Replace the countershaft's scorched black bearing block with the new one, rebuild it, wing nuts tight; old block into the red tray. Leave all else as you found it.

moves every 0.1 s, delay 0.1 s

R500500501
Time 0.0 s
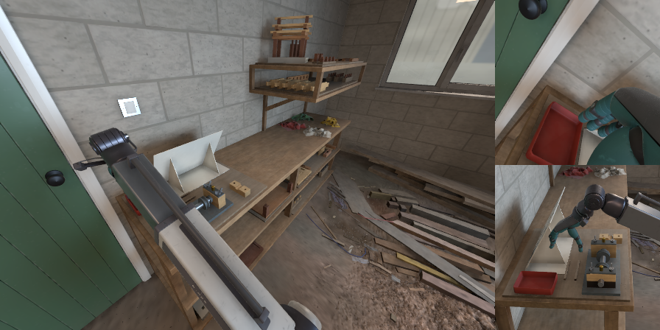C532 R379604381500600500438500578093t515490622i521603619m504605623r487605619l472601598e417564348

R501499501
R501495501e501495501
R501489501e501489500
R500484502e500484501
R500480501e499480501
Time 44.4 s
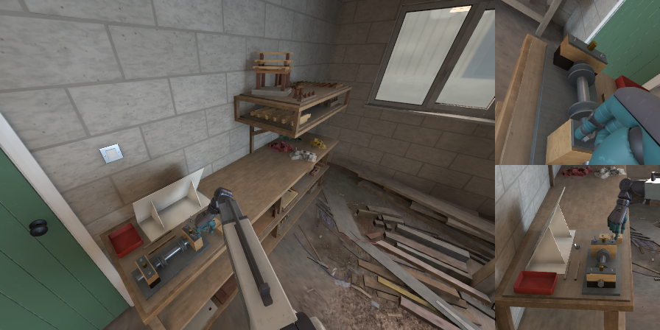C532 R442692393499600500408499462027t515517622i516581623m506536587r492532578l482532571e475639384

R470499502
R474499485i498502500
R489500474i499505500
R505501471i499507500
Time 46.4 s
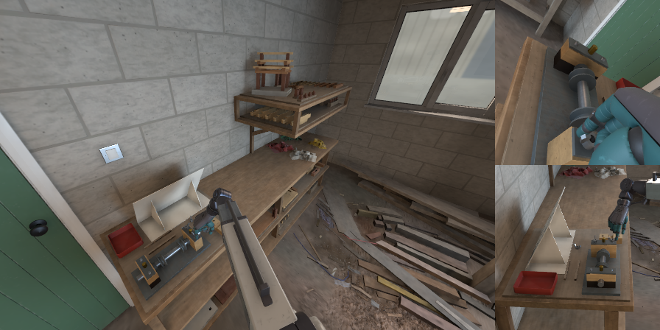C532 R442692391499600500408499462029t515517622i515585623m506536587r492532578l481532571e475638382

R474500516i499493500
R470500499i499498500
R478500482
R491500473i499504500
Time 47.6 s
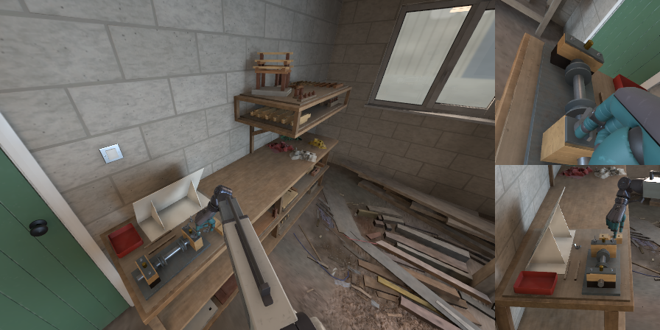C532 R441691395500600500408499461026t515517622i516580623m506536587r492532578l481532571e474638387

R474499488
R484500475i498504500
R502500473i499507500
R516501478i499508500
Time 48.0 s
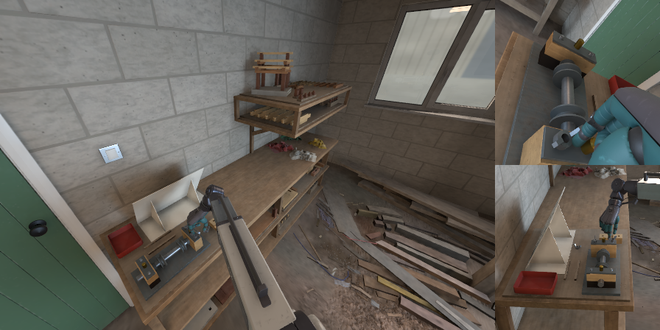C532 R432691393500600500408500462022t515517622i515572623m506536587r492532578l481532571e466638384

R516501488i500504500
Ri501501500
hold
hold
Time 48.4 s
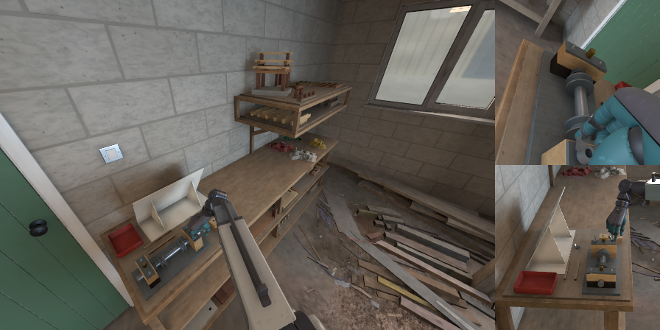C532 R437691387500600500408500462026t515517622i514580623m506536587r492532578l481532571e470638378

hold
R495500500i500502500
R489500501t500504501i500498500
R484501505t500508501i500494500
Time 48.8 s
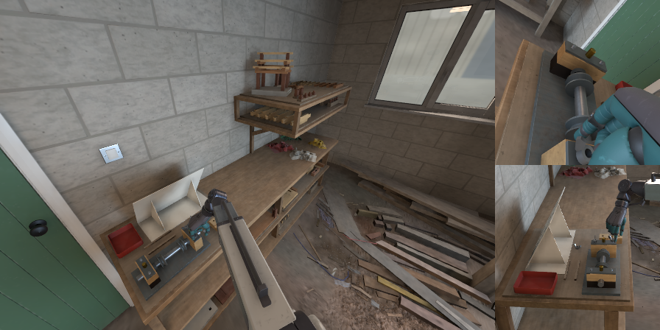C532 R436691387500600500408500462026t515517622i515579623m506536587r492532578l481532571e469638378

R484502509t500510500i500492500
R489502507t500510500i500493500
Rt500510500i500493500
Rt500510500i500492499
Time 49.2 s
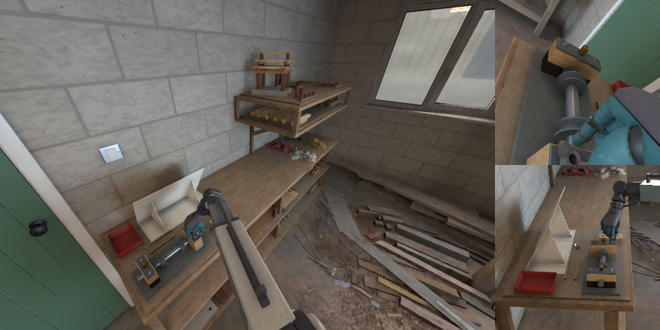C532 R430692389500600500408500461013t515526622i515572623m506536587r492532578l481532571e464638381

Rt500506500i501490499
Rt500499499i500494499
Rt500501499i500499500
Rt501506498m500500499r500499499l501500499
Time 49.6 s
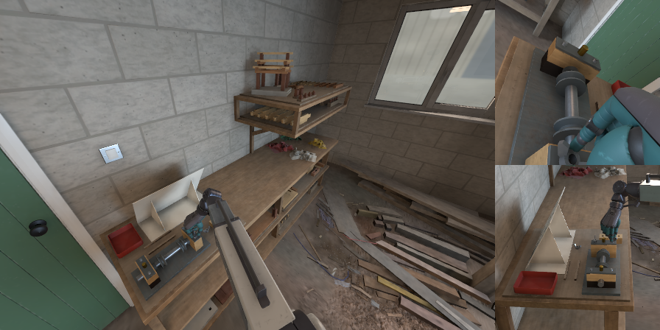C532 R430692389500600500408500462003t515532623i516564622m506536587r492532578l481532571e464639381

R500499501t502512496i501495499m500498496r500499496l501499497
R503492502t501514495i501491498l502499496
R508485504500502500500m500498496r500499496l502499496
R521489509500505500500t500510497i501490498m500498496r500499496l502500496
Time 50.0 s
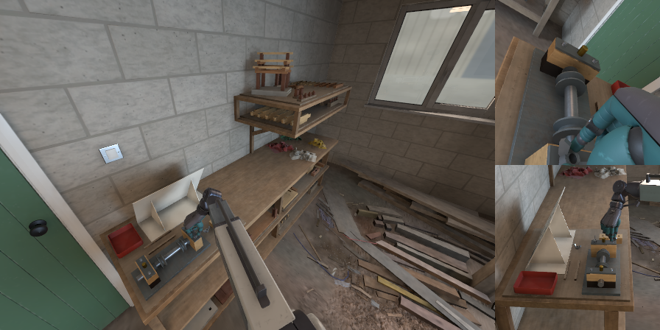C532 R431690389500600500408500462000t515535621i516564622m506535584r492531575l482532568e465638381

R534501514500509500500t500502500i500499500m500498496r500499496l501499496
R538516516500512500500t499492503i499504501m500502504r499501504l499501506
R534528515500513499500t499495503i500502500
R523530511500511499500t500498501i501496499m500502504l499502506
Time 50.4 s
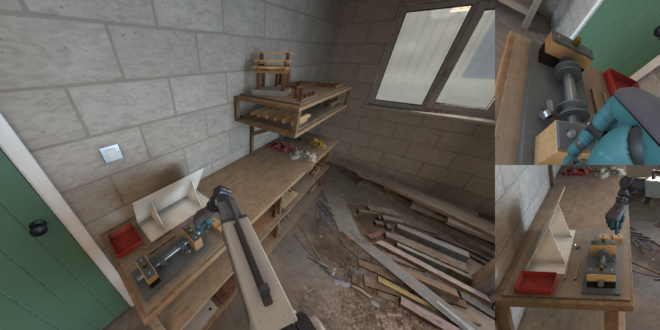C532 R442690394499600500404499473000t516541620i517557621m506534582r492530573l483531565e476638382

R511517505t500500501i500499500m500501502
R502505501t500502499
Rt499499501i499503501
R500500501500500500500
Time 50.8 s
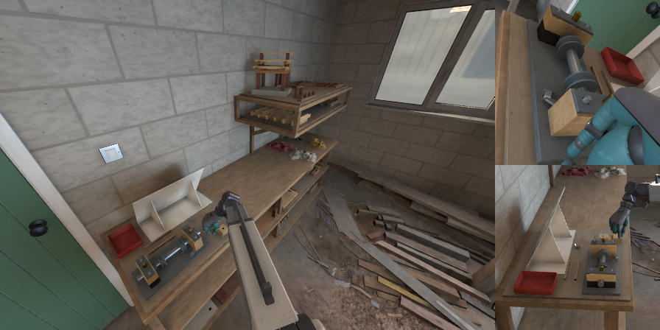C532 R448698396500600500402500482000t515538621i517557621m506536587r491531578l481532570e482644382

R496495502500499500500t500495501i500505501
R489487503500497500500t500492500i499508501
R479479505500495500500t500490500i499510501
R470474507500494500500t500489500i499511501
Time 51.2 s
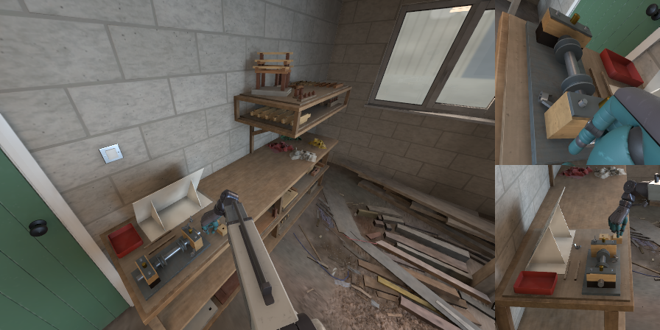C532 R446696397500600500402500480000t515534622i516562622m506536587r491531578l481532570e480642383

R463475510500493500500t500489500i499511500
R458481511499492500500t500489500i499510500
R455487512499492500500i500506500
R456493512500493500500
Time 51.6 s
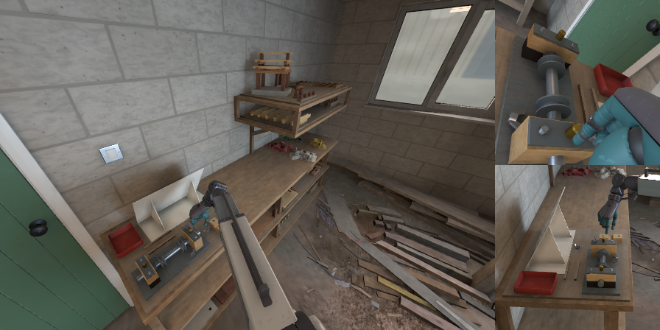C532 R432686400500600500404500471020t515521622i515575623m506536587r491531578l481532570e466634389

R464497509500494501500
R473499507500496501500
R484499504500498501500
hold
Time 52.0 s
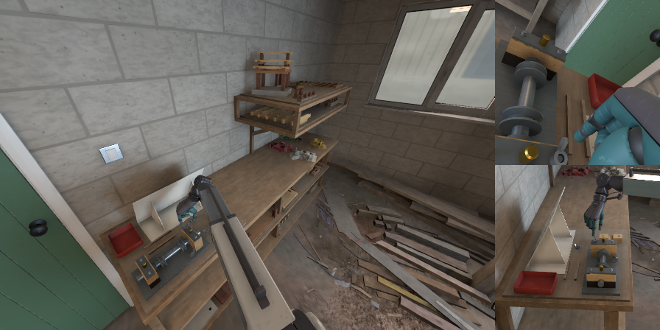C532 R417684404501600499407500462026t515516622i515578623m506536587r491531578l481532570e452632396

hold
R501501501500500500500
hold
R502509503
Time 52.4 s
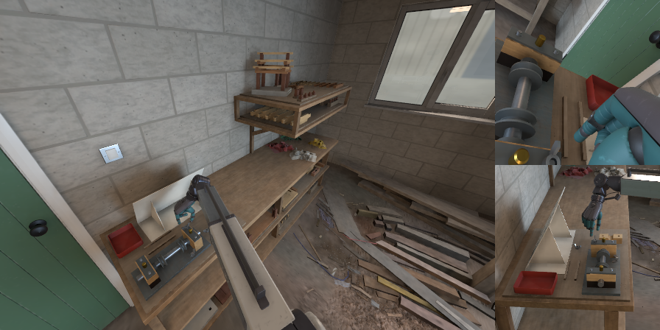C532 R415684404500600499408500462026t515516622i515578623m506536587r491531578l481532570e450632397

R504519505
R504522506
R503518503
R505511493
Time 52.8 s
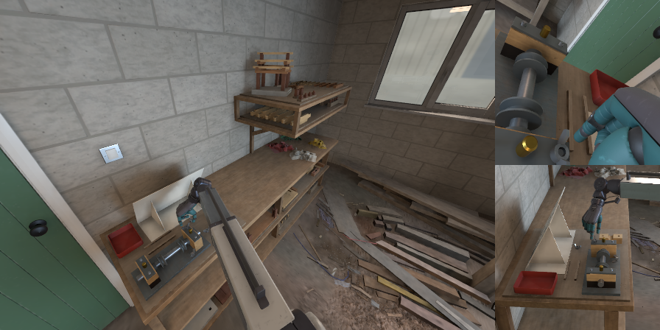C532 R416690406500600499408500462026t515516622i515578623m506536587r491531578l481532570e451637398

R510504481
R520500484
R529500496
R525500514i501498500
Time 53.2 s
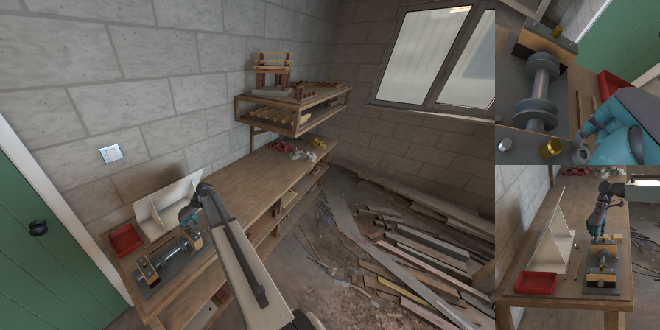C532 R421693401500600500408500462027t515516622i514580623m506537587r491531578l481532570e456639393

R514500527
R495500530i500496500
R480500524
R472500507i499497499
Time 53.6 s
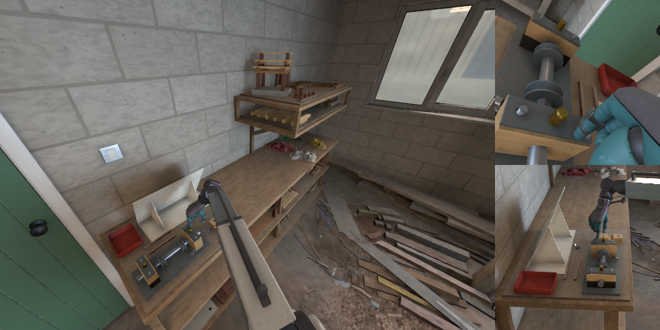C532 R426692409500600499408500462027t515516622i516580623m506536587r491531578l481532570e460640401

R472499490i498500499
R484500476i498503500
R499500470i499507500
R516500476i499508501
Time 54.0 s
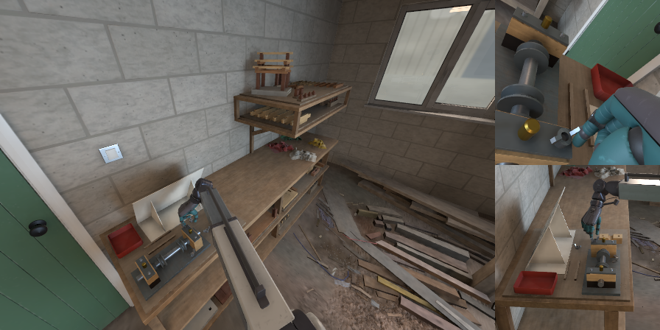C532 R417692407500600499408500462023t515516622i515572622m506536587r491531578l481532570e451639399

R528500488i500505500
R528500507i501501500
R520500522500499500500i502497500
R503500529i501494500
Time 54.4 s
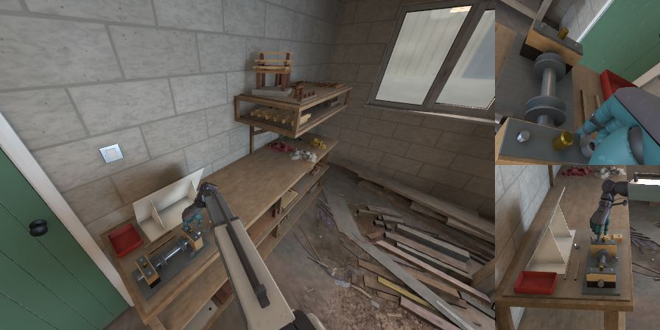C532 R425692402500600500408500462029t515516622i514585623m506536587r491531578l481532570e459639394

R487500527i500492500
R475500514i499493500
R470500498
R479500481
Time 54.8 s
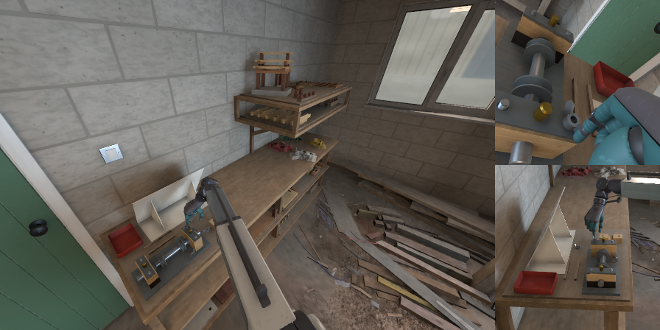C532 R422692411500600499408500461025t515516622i516575623m506536587r491531578l481532570e456639403

R492500471i499505500
R510500473i499507501
R524501482i500505501
R529500500i501502500
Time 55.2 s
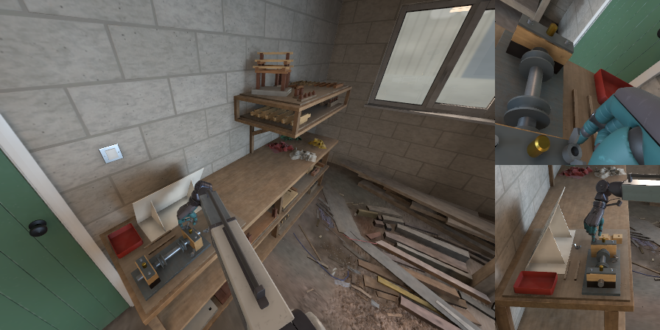C532 R418692402500600500408500461026t515516622i514578623m506537587r491531578l481532570e453639395

R525500517i501498500
R510500528i501496500
R493500530i500494500
R478500519i500494500
